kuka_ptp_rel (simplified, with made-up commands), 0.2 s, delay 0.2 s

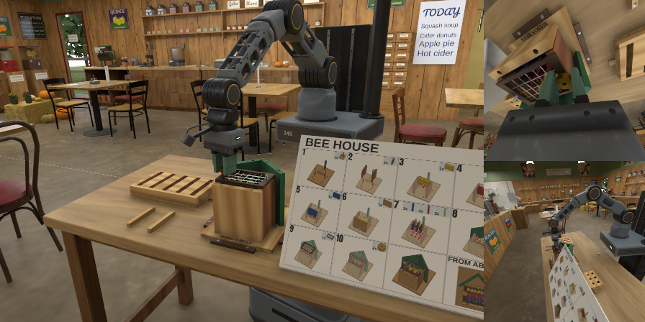R joints -2 50 77 0 52 6, 612 23 171, 0 0 -100, -6 -100 0, 23. Torso joints 578. Base. Camera 1210 562 468, -74 -59 -33, -62 78 -3

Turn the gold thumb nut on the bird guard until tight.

GRIP(36.3)
